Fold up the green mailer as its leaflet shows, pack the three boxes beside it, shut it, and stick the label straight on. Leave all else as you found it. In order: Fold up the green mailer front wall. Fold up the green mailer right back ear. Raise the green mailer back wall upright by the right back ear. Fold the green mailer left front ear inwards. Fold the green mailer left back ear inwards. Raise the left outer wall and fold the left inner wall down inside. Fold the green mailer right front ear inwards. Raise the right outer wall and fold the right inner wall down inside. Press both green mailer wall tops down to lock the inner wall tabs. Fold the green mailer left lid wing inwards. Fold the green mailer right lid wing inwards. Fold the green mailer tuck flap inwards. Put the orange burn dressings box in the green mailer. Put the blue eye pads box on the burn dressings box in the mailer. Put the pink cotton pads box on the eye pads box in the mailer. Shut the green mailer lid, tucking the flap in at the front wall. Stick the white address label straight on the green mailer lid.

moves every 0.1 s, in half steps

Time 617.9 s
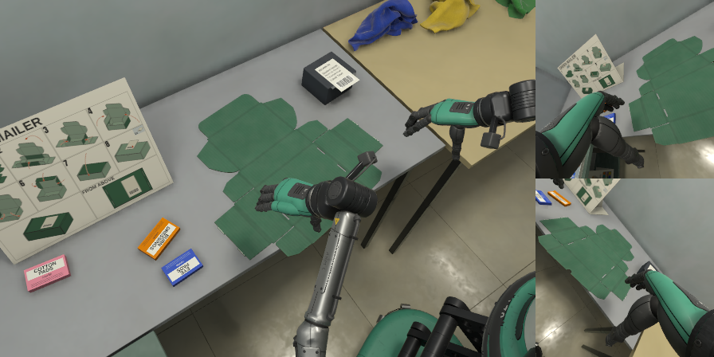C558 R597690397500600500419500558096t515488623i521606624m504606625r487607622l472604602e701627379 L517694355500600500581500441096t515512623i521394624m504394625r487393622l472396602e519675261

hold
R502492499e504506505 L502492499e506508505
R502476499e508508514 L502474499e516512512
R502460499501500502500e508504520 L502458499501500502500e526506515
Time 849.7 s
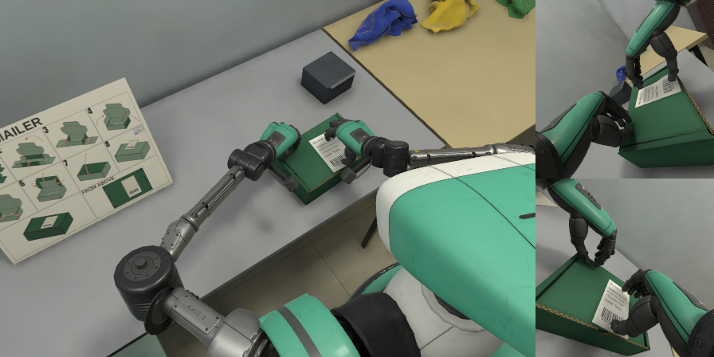C558 R550720415489595531451468581058t515510624i521583626m504584625r487584621l473586609e653674376 L520723415521591537445542427007t515464625i521442626m504442625r488442622l472439609e455669309

R500502500505500503500
hold
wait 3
Lt499511501
R500506500
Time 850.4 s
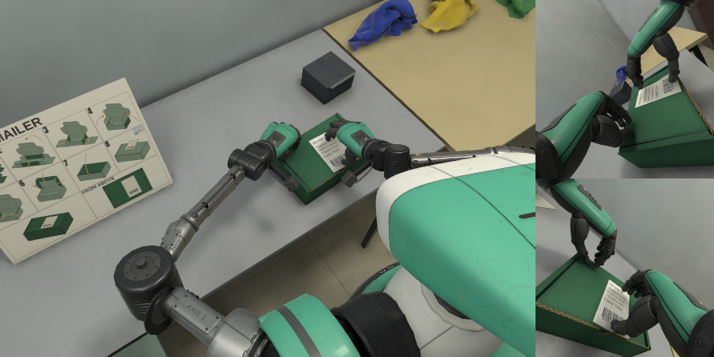C558 R550720415488594533452466581058t515510624i521583626m504584625r487584621l473586609e653674376 L520723415521591537445542427007t515464624i521442626m504442625r488442622l472439609e455669309

R500510500
R500510500 L499512498
hold
R499506502 L498514499
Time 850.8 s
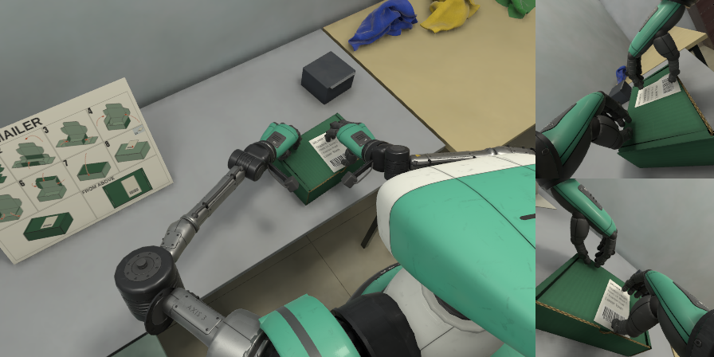C558 R550721415488594533452466581057t514511624i521583626m504584625r487584621l473586609e653674376 L521723415521591537445542427007t515464623i521442626m504442625r488442622l472439609e456670309

R499504502 Lt500510503
hold
Rt501498500
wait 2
R499504502
R497504505500498500500t502498501
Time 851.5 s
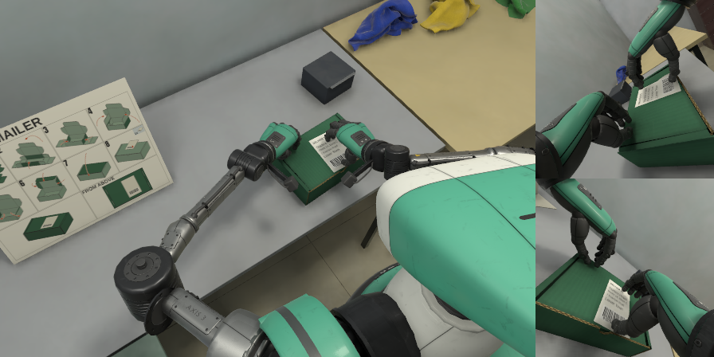C558 R550721415488594533452466581058t514511624i521583626m504584625r487584621l473586609e653674376 L520723415521591537445542427006t515463624i521442626m504442625r488442622l472439609e455670309

R496504507
R495504510500498500500
R495506510500496500500
R495506510
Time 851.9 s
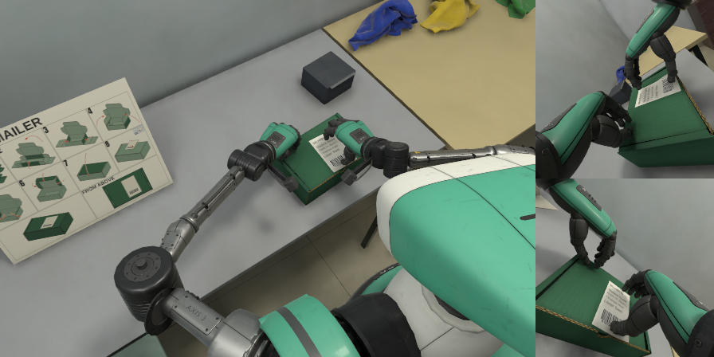C558 R549720416488594532450466580061t515507625i521583626m504584625r487584621l473586609e653674376 L520723415521591537445542427006t515463624i521442626m504442625r488442622l472439609e456670309

R497506509500498500500t501503500
R495506510501498502500
R497506509502498501500t501504499
hold
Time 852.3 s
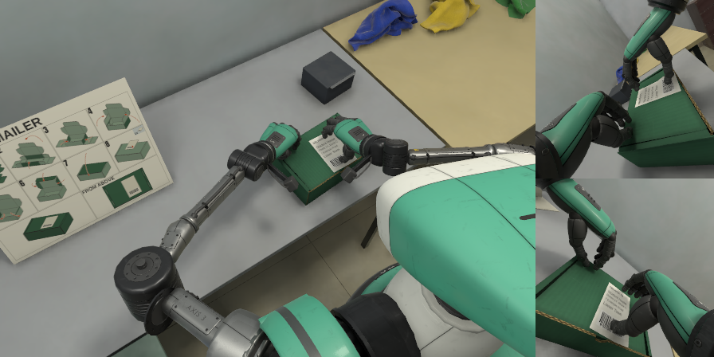C558 R548720417487594532449466579059t516510625i521583626m504584625r487584621l473586609e653674376 L520723415521591537445542427006t515463624i521442626m504442625r488442622l472439609e455670309

hold
R499502502500500500500t500501500
R499502502 Lt500512503
hold
Rt499500500 L499516498
L499518498
L499520498t499512502
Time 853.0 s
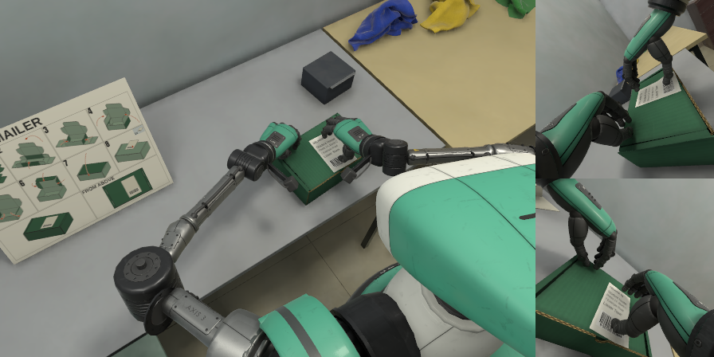C558 R548721417487594533448466578057t516511624i521583626m504584625r487584621l473586609e653674376 L520723415521591537445542428006t515463625i521442626m504442625r488442622l472439609e455670309

Rt499499501 L499522498
hold
L500522500t499513502
Rt499498500
Lt499514502
Rt499497500
R498500501
R495494497 L500522500
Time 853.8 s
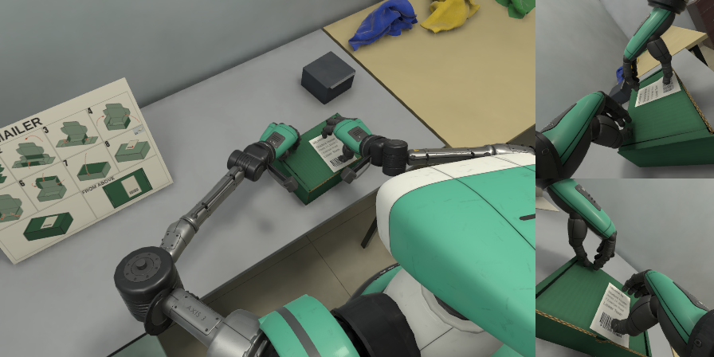C558 R548720417487594533449466579057t515511625i521583626m504584625r487584621l473586609e653674376 L520723415521591537446542427006t515463623i521442626m504442625r488442622l472439609e456670309

R491492490503500503500t499497499 Lt499514503
R485494484506500505500t500500499
R481498479506500505500
R479500479506500505500
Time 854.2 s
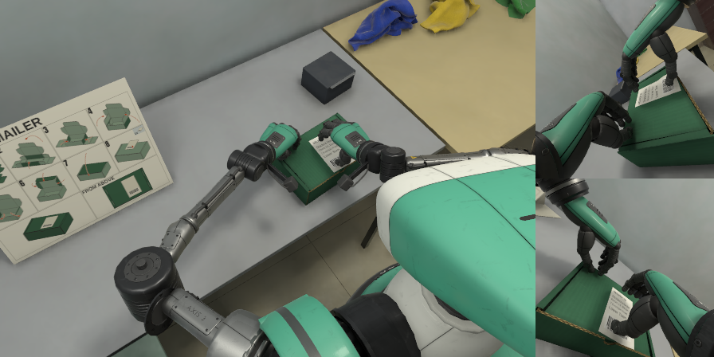C558 R545719414485592536450462577059t515510624i521583626m504584625r487584621l473586609e651676376 L520723415521591537446542427006t515463623i521442626m504442625r488442622l472439609e456670309

R479500479506500505500
R481500479506500505500
R484502482505498503500
R489506491502500501500
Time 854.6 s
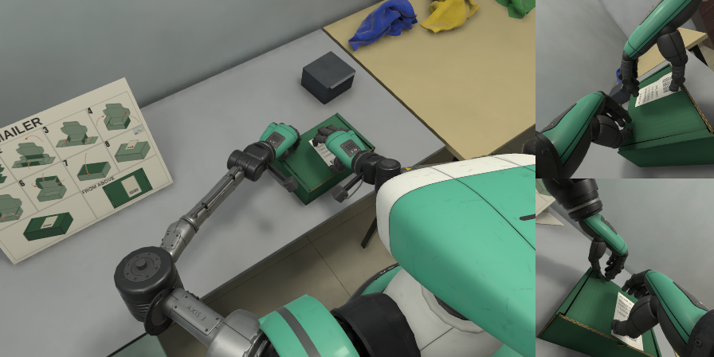C558 R541719409482590540450456575059t515510624i521583626m504584625r487584621l473586609e648680376 L520723415521591537446542427006t515463624i521442626m504442625r488442622l472439609e456670309

R493512496
R496514499500500500500
R499512502
Rt501500501
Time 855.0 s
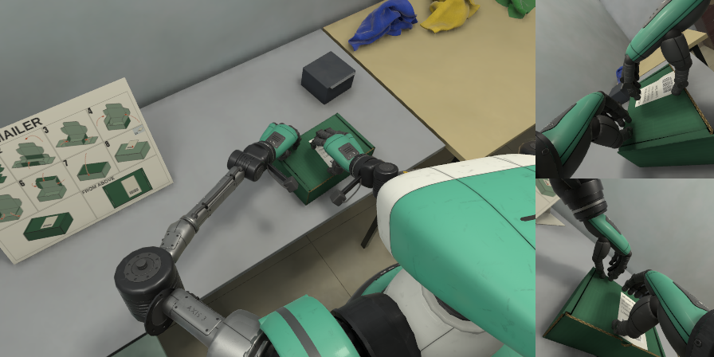C558 R540720408482590540451456575058t514511624i521583626m504584625r487584621l473586609e647681376 L520723415521591537445542427006t515463624i521442626m504442625r488442622l472439609e456670309

L500524500
L500524500
Rt502499500
Lt499515504
R502510508
R505508509
